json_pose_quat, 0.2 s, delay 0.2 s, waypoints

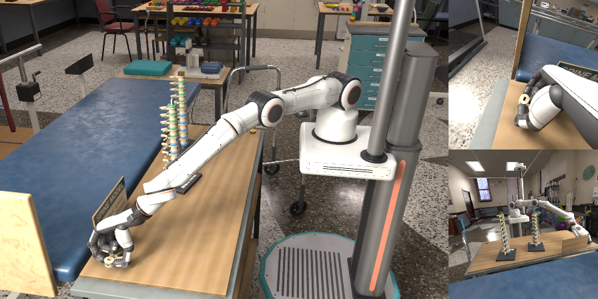R 742 589 14, 7 34 -94, 97 -22 -1, 15, tips 24 42 155, 24 94 157, 9 62 105, -14 57 94, -31 55 84. Base. Camera 254 1429 903, 14 -87 -48, -99 -16 0
{"arm": {"position": [0.742, 0.589, 0.014], "rotation": [0.113, -0.770, -0.613, -0.136], "gripper": 0.015, "thumb": [0.024, 0.042, 0.155], "index": [0.024, 0.094, 0.157], "middle": [0.009, 0.062, 0.105], "ring": [-0.014, 0.057, 0.094], "little": [-0.031, 0.055, 0.084]}, "base": [0.000, 0.000, 0.000]}

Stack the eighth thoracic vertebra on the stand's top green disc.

{"arm": {"rotation": [0.114, -0.768, -0.616, -0.133], "gripper": 0.000, "thumb": [0.024, 0.044, 0.153], "index": [0.025, 0.089, 0.155], "middle": [0.009, 0.060, 0.100], "ring": [-0.014, 0.057, 0.090], "little": [-0.030, 0.056, 0.080]}, "base": [0.000, -0.001, 0.000]}
